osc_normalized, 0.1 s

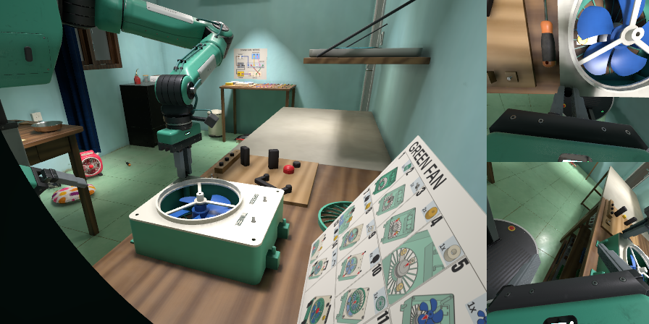R 267 -3 863, -13 81 -57, 60 52 61, 110. L 407 239 867, 0 2 -100, 0 -100 -2, 14. Base. Camera 864 -256 1153, -46 81 -37, 87 49 -1

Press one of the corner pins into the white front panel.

[0.000, 0.000, 0.000, 0.000, 0.000, 0.000, -1.00, 0.000, 0.000, -0.015, 0.000, 0.000, 0.000, 1.00, 0.000, 0.000, 0.000]
